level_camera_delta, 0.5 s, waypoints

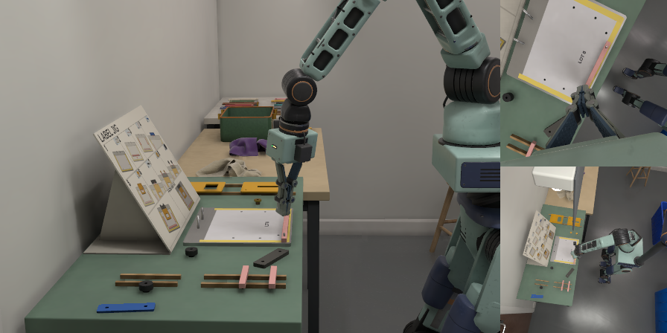R 66 441 1479, -12 98 16, 81 0 59, 0. Base. Camera 514, 0 23 97, 100 2 0

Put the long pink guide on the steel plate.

R501499473481569493530 B500500500
